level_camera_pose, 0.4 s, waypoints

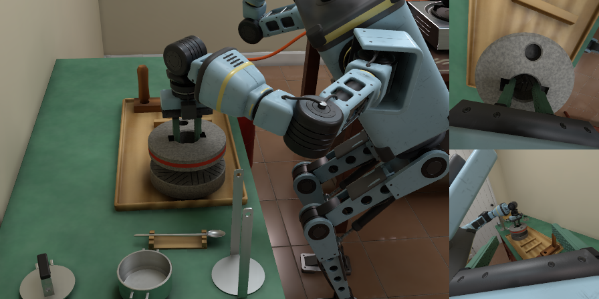R 67 432 1601, -41 7 -91, -91 -5 41, 110. L -67 678 1061, 1 100 0, 98 -1 19, 35. Camera 795, 2 55 83, 100 -3 0
R517608650459507409409495541110 L483670515501600500598499519035

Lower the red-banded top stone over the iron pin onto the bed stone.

L484670515501600500599499512062
